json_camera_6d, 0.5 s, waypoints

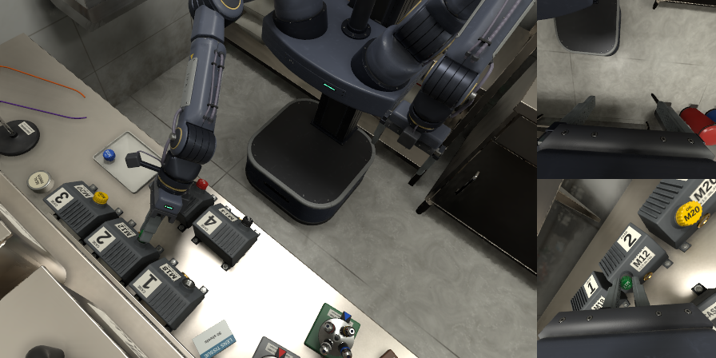R -258 112 788, -51 80 31, -26 -49 83, 20. L 293 -58 837, -8 49 87, 76 59 -26, 110. Camera 840, 8 -49 -87
{"right": {"position": [-0.258, 0.112, 0.788], "rotation": [-0.821, -0.339, -0.459, -0.262, -0.490, 0.831], "gripper": 0.020}, "left": {"position": [0.293, -0.058, 0.837], "rotation": [0.639, -0.645, 0.420, 0.765, 0.590, -0.258], "gripper": 0.110}}

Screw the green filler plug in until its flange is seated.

{"right": {"position": [-0.259, 0.113, 0.788], "rotation": [-0.539, -0.582, 0.609, 0.673, 0.137, 0.727], "gripper": 0.000}, "left": {"position": [0.293, -0.058, 0.837], "rotation": [0.639, -0.644, 0.421, 0.765, 0.590, -0.259], "gripper": 0.110}}
